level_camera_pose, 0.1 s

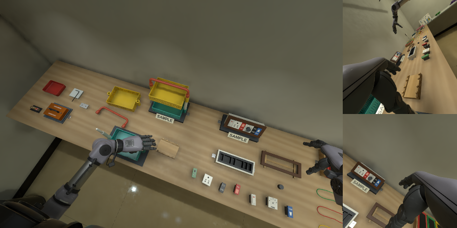R 565 612 77, 0 100 0, 34 0 94, 96, tips 15 -12 123, 26 105 124, 5 106 125, -16 106 122, -40 102 103. L -146 793 145, 34 94 8, -92 35 -15, 96, tips 15 12 123, 26 -106 124, 5 -106 126, -16 -106 122, -40 -102 103. Base. Head 20 66. Camera 936, 0 91 41, 100 0 0
R641653269500600500534500594096t500500500i500500500m500500500r500500500l500500500 L464698286534594508408535485096t500500500i500500500m500500500r500500500l500500500 B500500500 E500500

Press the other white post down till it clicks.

L464694286537593506409538484096i500501500
